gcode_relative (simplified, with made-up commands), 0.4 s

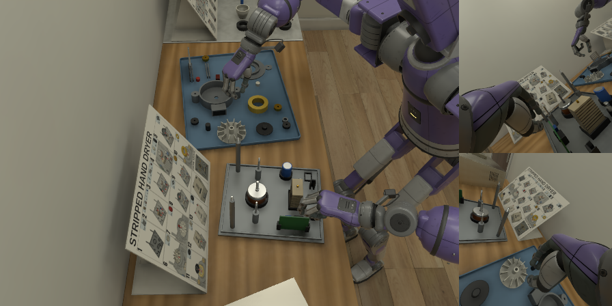R 447 -332 155, -2 0 -100, 98 21 -2, 18, tips 15 31 124, 24 64 125, 7 64 125, -10 40 66. L 479 123 133, 41 -41 -82, -58 58 -57, 12, tips 15 -33 125, 23 -60 126, 6 -61 125, -10 -40 66. Base. Camera 882 518 1027, -27 -57 -78, -90 44 -1

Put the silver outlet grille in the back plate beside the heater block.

T1 G91 G1 X12.3 Y-114.5 Z3.6 A0.1 B-0.2 C-11.1 S17.5
T1 M100 (thumb) 0.0 4.0 -0.3
T1 M100 (index) -1.1 -1.2 -0.9
T1 M100 (ring) 0.0 0.0 -1.2
T2 G91 G1 X0.0 Y0.0 Z0.0 A0.0 B0.0 C0.0 S12.5
